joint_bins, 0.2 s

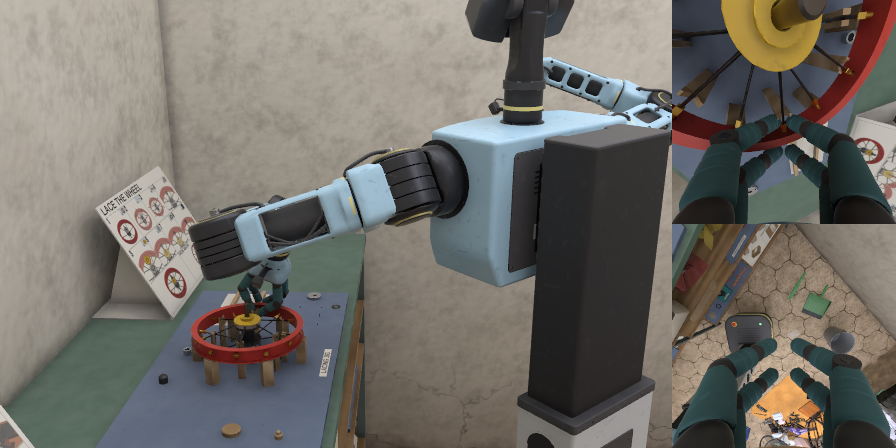R joints 112 88 -85 127 -72 111 -48, 332 -341 333, 0 0 -100, 0 -100 0, 13, tips 19 -14 131, 19 15 131, -19 15 131, -19 -14 131. L joints 60 57 -78 112 -131 75 98, 505 243 92, 38 8 -92, 70 63 34, 5, tips 19 10 130, 19 -11 131, -19 -9 130, -19 9 130. Torso joints 754. Base. Camera -688 904 683, 77 -56 -30, -59 -81 -2

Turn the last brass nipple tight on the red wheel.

128 128 128 128 128 128 128 29 128 128 128 128 128 128 128 128 128 128 128 128 128 119 106 135 78 141 139 17 128 129 128 128 128 128 128 128 128 128 128 128 128 128 128 128
